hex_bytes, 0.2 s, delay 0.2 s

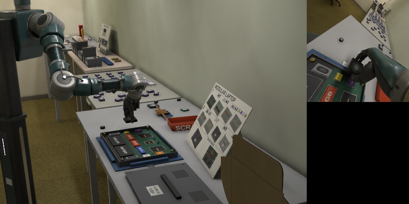R -137 627 1911, 0 100 1, -30 -1 95, 50, tips 15 13 124, 23 78 125, 6 78 125, -10 43 56, -22 42 51. Base. Camera 704, -1 28 96, 100 4 0

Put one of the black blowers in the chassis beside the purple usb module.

7566418737F38017F1A01800800800800800800800800800800800800800800800800800800
